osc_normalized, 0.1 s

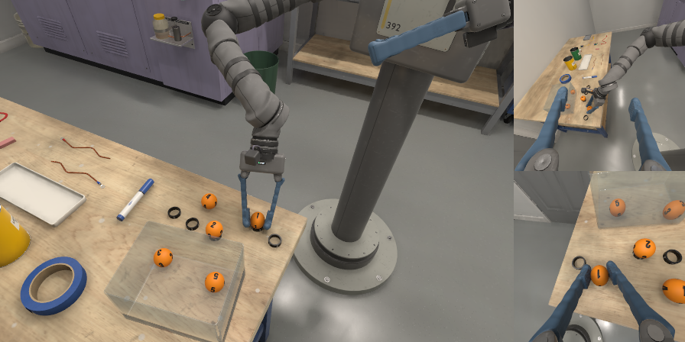R 618 -86 827, 54 31 -78, 50 -87 0, 30. L 429 23 1199, 37 -78 -51, -92 -23 -33, 124. Camera 953 166 1425, -56 -42 -72, -61 79 1

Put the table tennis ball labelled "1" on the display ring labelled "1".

[0.000, 0.000, 0.000, 0.000, 0.000, 0.000, -0.03, 0.000, 0.000, 0.000, 0.000, 0.000, 0.000, -1.00]
